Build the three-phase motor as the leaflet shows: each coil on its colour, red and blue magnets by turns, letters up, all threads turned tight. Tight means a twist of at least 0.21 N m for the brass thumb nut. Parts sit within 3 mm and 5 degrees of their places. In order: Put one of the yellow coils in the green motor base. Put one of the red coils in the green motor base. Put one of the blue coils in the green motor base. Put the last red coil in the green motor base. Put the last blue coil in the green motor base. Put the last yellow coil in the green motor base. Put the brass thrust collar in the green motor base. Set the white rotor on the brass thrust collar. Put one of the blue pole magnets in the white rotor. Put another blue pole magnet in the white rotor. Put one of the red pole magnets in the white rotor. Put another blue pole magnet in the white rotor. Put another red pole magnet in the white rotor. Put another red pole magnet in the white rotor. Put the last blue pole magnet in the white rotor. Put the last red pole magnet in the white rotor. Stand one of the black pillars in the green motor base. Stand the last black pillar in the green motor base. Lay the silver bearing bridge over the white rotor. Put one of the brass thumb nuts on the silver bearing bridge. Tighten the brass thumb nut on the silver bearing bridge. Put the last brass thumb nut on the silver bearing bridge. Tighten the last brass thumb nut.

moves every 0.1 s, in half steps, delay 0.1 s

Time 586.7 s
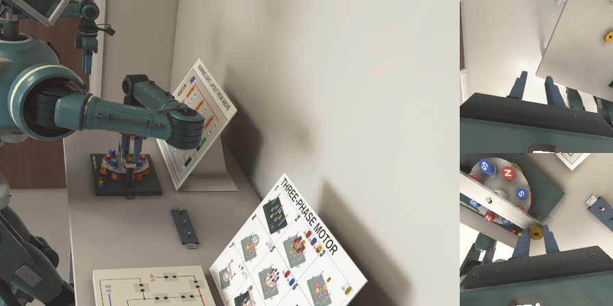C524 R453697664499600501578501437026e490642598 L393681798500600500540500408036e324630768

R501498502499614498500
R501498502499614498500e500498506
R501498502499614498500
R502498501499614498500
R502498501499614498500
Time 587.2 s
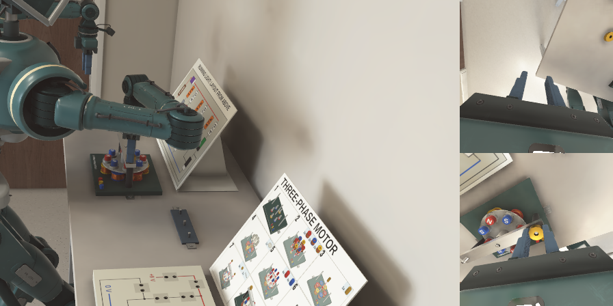C524 R453697664499600501484501401026e490643598 L393681798500600500540500408036e324630768

R502498501498606499500e499500504
R502498501498566499500
R502498501498526499500
hold
hold
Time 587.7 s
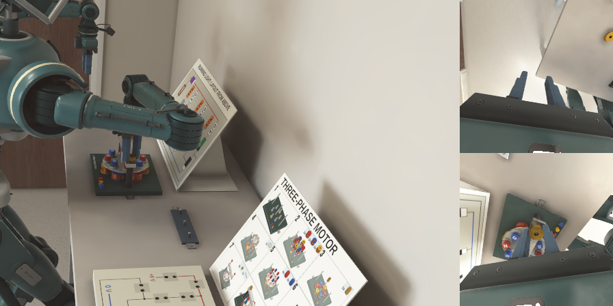C524 R453697664499600501438500422026e490643598 L393681798500600500540500408036e324629768

R500498500498498499511
hold
hold
hold
R501500498500492500500
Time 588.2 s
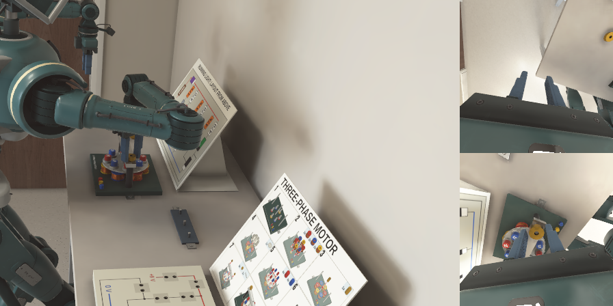C524 R453697664499600500438500421037e490643598 L393681798500600500540500408036e324629768

R500500500500454500500
R500500500500412500500
R500500500500390500500
R500500500500386500500
R500500500499386502500e500494500
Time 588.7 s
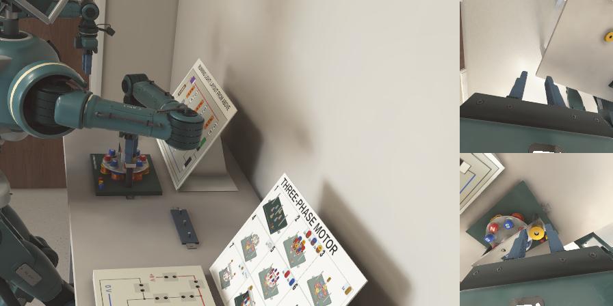C524 R453697664500600501508501400037e490643598 L393681798500600500540500408036e324629768

R500500500499386502500
R500500500500386500500
R500500500500386500500
R500500500500386500500e499494502
R500500500499388502500 Le500504500
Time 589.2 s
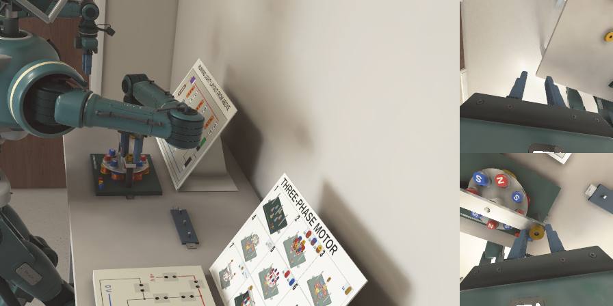C524 R453697664500600500590500457037e490642598 L393681798500600500540500408036e324628768

R500500500499386502500e502492499
R500500500500386500500 Le500506500
R500498500500386500500
R500500500500386500500
R500502500499386502500
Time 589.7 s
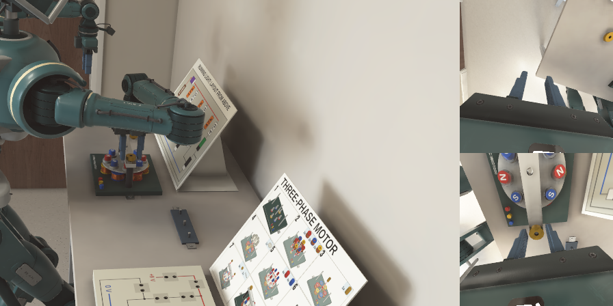C524 R453697664500600500582500557037e490640599 L393681798500600500540500408036e324629768

R500500500499388502500
R500500500500386500500
R500500500502386501500
R500500500502386501500
R500500500500388500500e499494502
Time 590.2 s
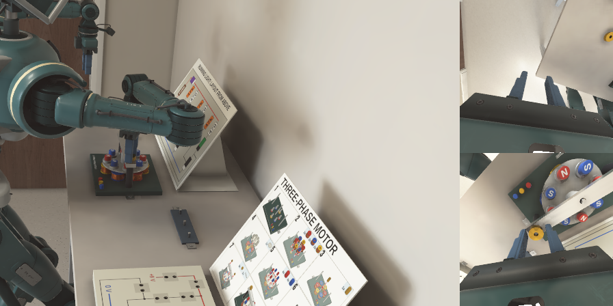C524 R453697664499600501492499600037e490640598 L393681798500600500540500408036e324629768

R500500500500386500500
R500500500499386502500
R501500498499386502500
R502498501500386500500
R500500500500386500500
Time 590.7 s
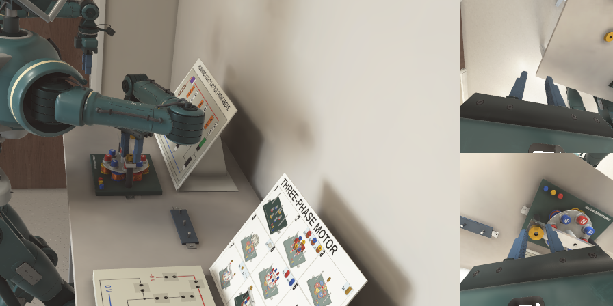C524 R453696664500600500410500543037e490639598 L393681798500600500540500408036e324628768

R500500500500394500500e502490501
R500502500500434500500
R500500500499476502500
R500500500499496502500
hold
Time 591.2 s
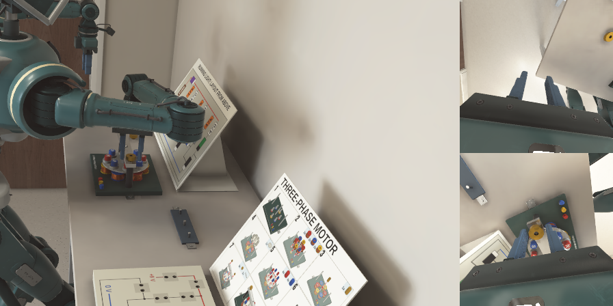C524 R453697664499600500400499493037e490638599 L393681798500600500540500408036e324630768

hold
R500500500500500500463
hold
hold
hold
R500500500500508500500
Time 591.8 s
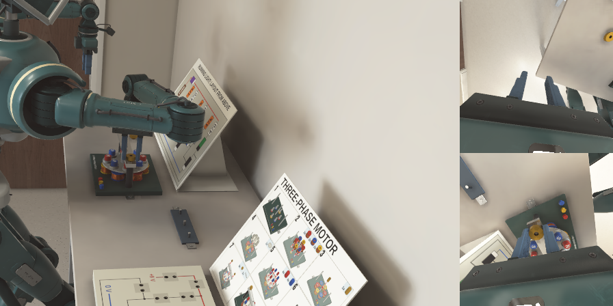C524 R453697664499600500400499493026e490638599 L393681798500600500540500408036e324630768

R500500500501546498500
R500500500501590498500
R500500500501610498500
R500500500501612498500
R500500500499614498500e501496502
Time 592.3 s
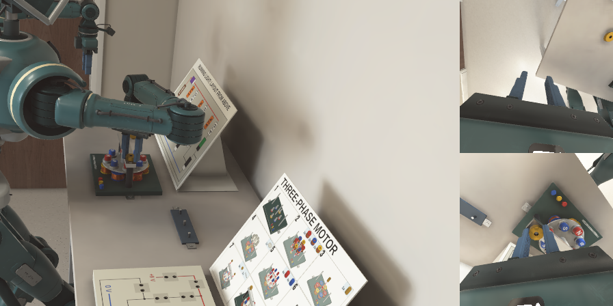C524 R453697664499600500416499554026e490640598 L393681798500600500540500408036e324630768

R500500500499614498500 Le500496500
R500500500499614498500
R500500500499614498500
R500500500499614498500
R500500500498614499500
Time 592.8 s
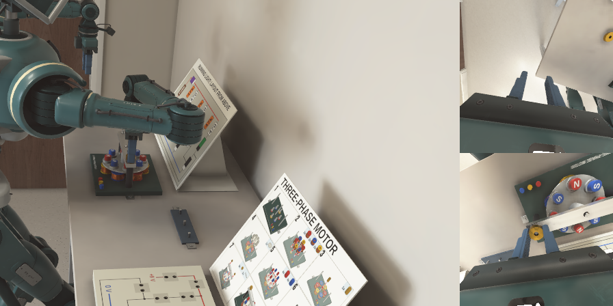C524 R453697664499600501505499600026e490640598 L393681798500600500540500408036e324629768

R499500502498614499500
R499500502498614499500
R499500502498614499500e500498506
R499500502498614499500
R499500502498614499500
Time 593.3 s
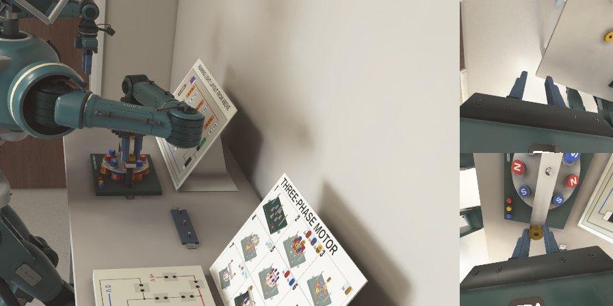C524 R453697664500600501589500545026e490641598 L393681798500600500540500408036e324629768

R499500502498614499500
R499498502500614500500
R499498502500614500500e499498502
R499498502500614500500
R499498502500614500500
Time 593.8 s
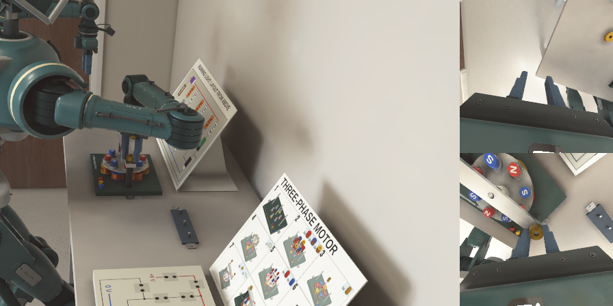C524 R453697664499600501584501446026e490642598 L393681798500600500540500408036e324629768

R501498502499614498500
R501498502499614498500
R501498502499614498500e501500502
R502498501499614498500
R502498501499614498500
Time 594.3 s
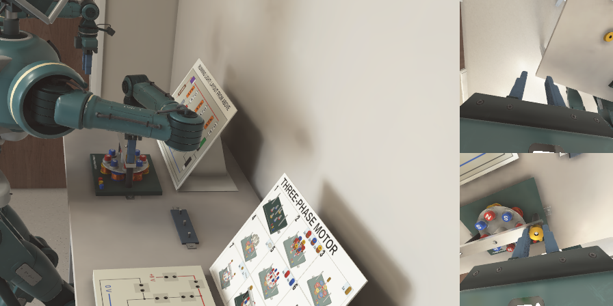C524 R453697664499600501495501400026e490643598 L393681798500600500540500408036e324629768

R502498501499606498500e502498501
R500498500498568499500
R500498500498526499500
hold
hold
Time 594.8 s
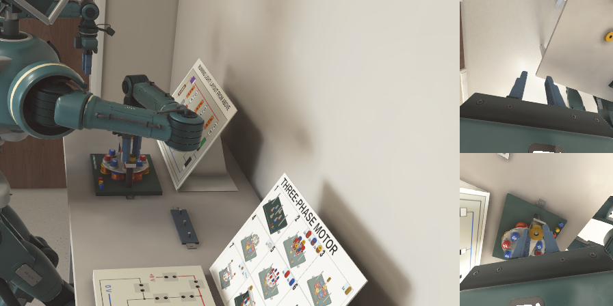C524 R453697664499600501438500421026e490643598 L393681798500600500540500408036e324629768

R500498500498500499511
hold
hold
hold
R500500500500492500500
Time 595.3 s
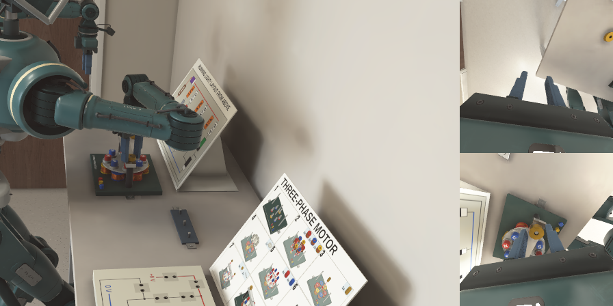C524 R453697664499600500438500421037e490643598 L393681798500600500540500408036e324629768

R500500500500456500500
R500500500500418500500
R500500500500398500500
R500500500499394502500
R500500500499394502500e500494500
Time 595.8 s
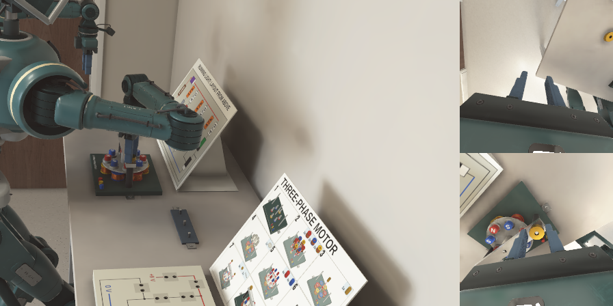C524 R453697664500600500503500400037e490643599 L393681798500600500540500408036e324629768

R500502500500394500500
R500500500500394500500
R500500500499392502500
R500500500499394502500e500494500
R500500500502394501500
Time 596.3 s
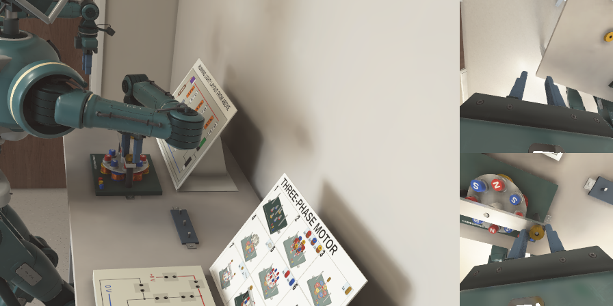C524 R453697664499600500585501447037e490642599 L393681798500600500540500408036e324629768

R500500500502392501500
R501500498500394500500
R500500500500394500500
R500500500500394500500e502488501
R500500500500394500500 Le500506500
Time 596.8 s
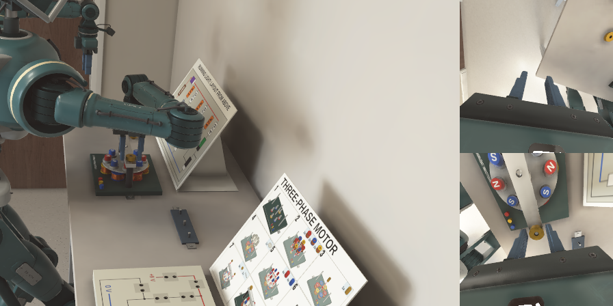C524 R453697664500600501591500541037e490641598 L393681798500600500540500408036e324629768

R500498500499400502500
R500500500500436500500
R500504500500476500500
hold
hold
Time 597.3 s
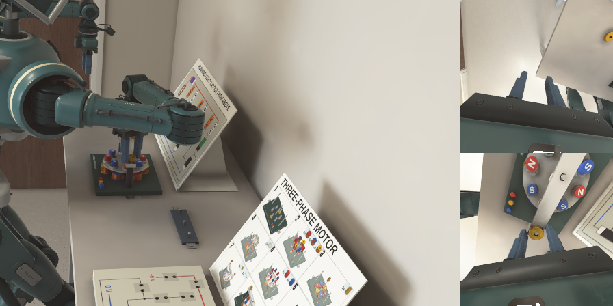C524 R453697664499600501561500579037e490640598 L393681798500600500540500408036e324629768

R500500500500502500463
hold
hold
hold
R500500500500508500500
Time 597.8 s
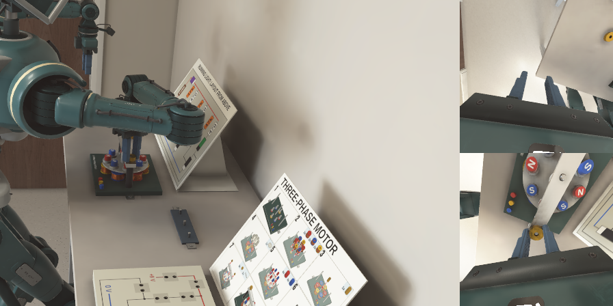C524 R453697664499600501562500578026e490640598 L393681798500600500540500408036e324629768

R500500500500546500500
R500500500500586500500
R500500500499608498500
R500500500499612498500
R500500500500612500500
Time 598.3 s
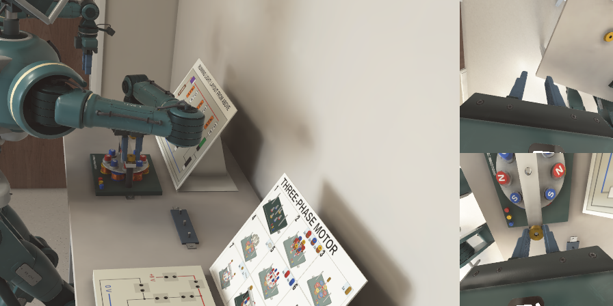C524 R453697664499600500599501517026e490641598 L393681798500600500540500408036e324629768

R500500500501612498500
R500500500501612498500e500502500
R500500500501606498500
R500500500499578498500
R500500500498546499500
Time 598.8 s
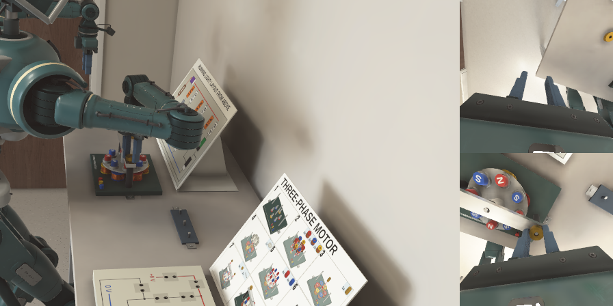C524 R453697664499600501572501431026e490642598 L393681798500600500540500408036e324629768

R500500500498530499500
R500500500498526499500
R500500500498526499500
R500500500498526499500e501492502
R500500500498526499500
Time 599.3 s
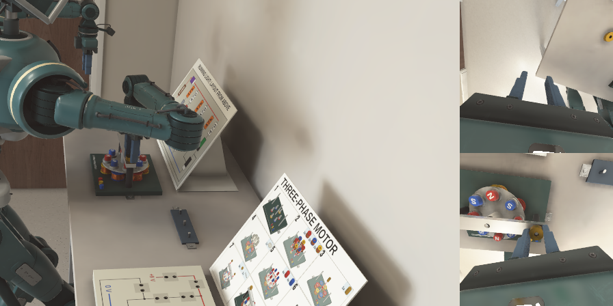C524 R453697664499600501552501415026e490642598 L393681798500600500540500408036e324629768

R500500500498524499500
R500500500498516499500
hold
hold
R500500500498510499500
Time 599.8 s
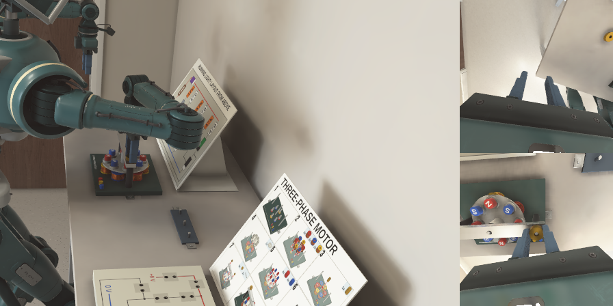C524 R453697664499600501542501409026e490642598 L393681798500600500540500408036e324629768

R500500500498518499500
R500500500498522499500
R500500500498522499500
hold
R500500500498506499500
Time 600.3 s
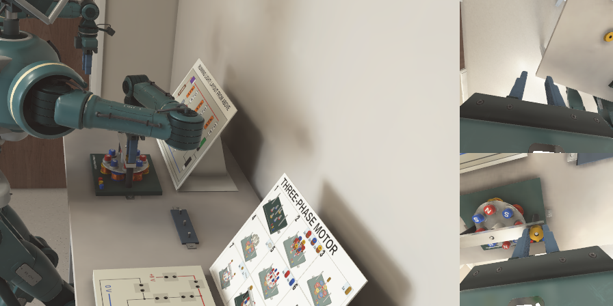C524 R453697664499600501528501404026e490643598 L393681798500600500540500408036e324629768

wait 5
R498502501
hold
hold
R498502501498510499500
R498502499498516499500
